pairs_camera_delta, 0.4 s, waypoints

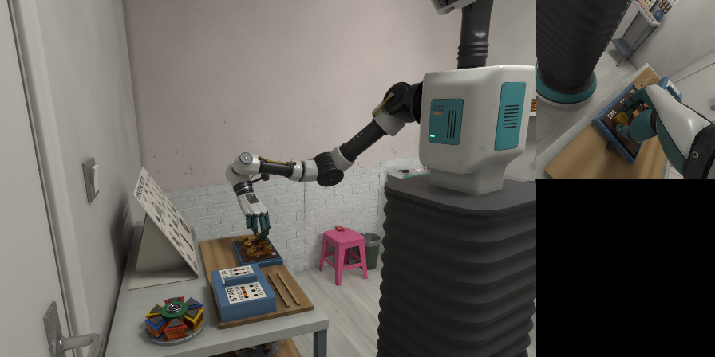R -30 184 1116, 3 98 21, 55 16 -82, 21, tips 15 29 124, 24 65 126, 6 65 125, -10 40 66, -22 39 59. Base. Camera 493, -3 -97 -23

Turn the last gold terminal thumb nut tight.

position x=+1 y=+0 z=+3 rotation rx=+0.5 ry=-0.6 rz=-0.2 grip=-17 thumb thumb_x=+1 thumb_y=+10 thumb_z=-3 index index_x=-1 index_y=-5 index_z=-2 middle middle_x=+0 middle_y=-4 middle_z=-2 ring ring_x=+0 ring_y=+0 ring_z=-3 little little_x=+1 little_y=+0 little_z=-3 | base forward=+0 left=+0 turn_left=+0.0
